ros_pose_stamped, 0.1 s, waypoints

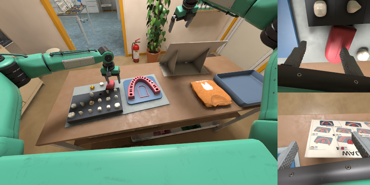R 820 -308 341, 42 -4 -91, 23 -96 15, 110. L 623 146 71, 1 -1 -100, 5 100 -1, 69. Base. Camera 132 -5 550, 62 -4 -78, -6 -100 0
right_pose: {position: {x: 0.8204, y: -0.3076, z: 0.3414}, orientation: {x: 0.968, y: 0.128, z: 0.212, w: 0.050}}
right_gripper: {position: 0.1100}
left_pose: {position: {x: 0.6235, y: 0.1464, z: 0.0710}, orientation: {x: 0.024, y: 1.000, z: -0.004, w: 0.003}}
left_gripper: {position: 0.0691}
base: {forward: 0.0000, left: 0.0000, turn_left: 0.000}

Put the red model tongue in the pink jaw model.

right_pose: {position: {x: 0.8207, y: -0.3085, z: 0.3411}, orientation: {x: 0.968, y: 0.129, z: 0.210, w: 0.050}}
left_pose: {position: {x: 0.6259, y: 0.1688, z: 0.0676}, orientation: {x: 0.034, y: 0.999, z: -0.005, w: 0.003}}
base: {forward: -0.0001, left: 0.0005, turn_left: 0.000}
